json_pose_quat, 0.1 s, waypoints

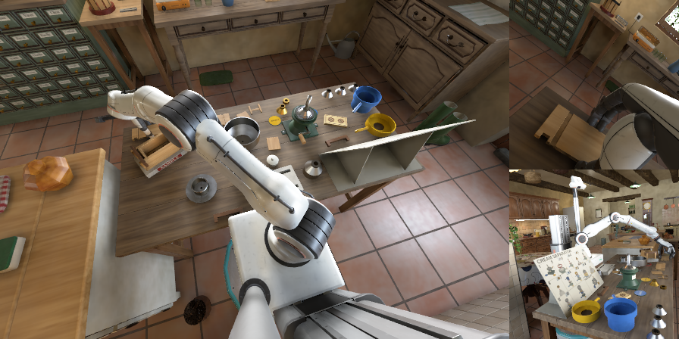R 739 464 20, 0 2 -100, 100 1 0, 65, tips 21 18 177, 34 104 178, 9 104 177, -14 57 87, -30 57 79. Base. Camera 3 140 739, 46 -13 -88, -27 -96 0
{"arm": {"position": [0.739, 0.464, 0.020], "rotation": [0.006, -0.702, -0.712, -0.006], "gripper": 0.065, "thumb": [0.021, 0.018, 0.177], "index": [0.034, 0.104, 0.178], "middle": [0.009, 0.104, 0.177], "ring": [-0.014, 0.057, 0.087], "little": [-0.030, 0.057, 0.079]}, "base": [0.000, 0.000, 0.000]}

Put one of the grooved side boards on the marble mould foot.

{"arm": {"position": [0.739, 0.463, 0.020], "rotation": [-0.003, -0.707, -0.707, -0.007], "gripper": 0.049, "thumb": [0.023, 0.041, 0.174], "index": [0.033, 0.094, 0.176], "middle": [0.009, 0.095, 0.175], "ring": [-0.014, 0.058, 0.083], "little": [-0.030, 0.058, 0.076]}}
